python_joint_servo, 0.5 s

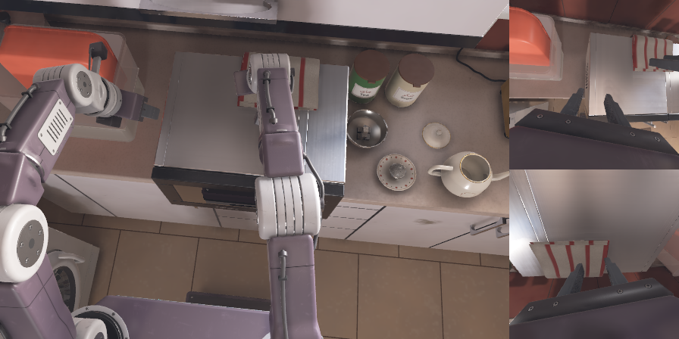R joints -10 50 58 4 46 -7, 661 -62 1259, 42 12 -90, -27 96 0, 47. L joints 2 22 92 12 47 -20, 539 172 1324, 34 -14 -93, -19 -98 8, 47. Torso joints 918. Camera 158 -109 2122, 32 4 -95, 10 -99 0
right.servo_j([-0.181, 0.873, 1.015, 0.063, 0.796, -0.126])
right.gripper.move(0.047)
left.servo_j([0.042, 0.377, 1.598, 0.212, 0.825, -0.341])
left.gripper.move(0.047)
torso.move(0.918)

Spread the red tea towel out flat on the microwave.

right.servo_j([-0.189, 1.030, 0.891, 0.060, 0.753, -0.128])
left.servo_j([0.042, 0.375, 1.601, 0.212, 0.824, -0.342])
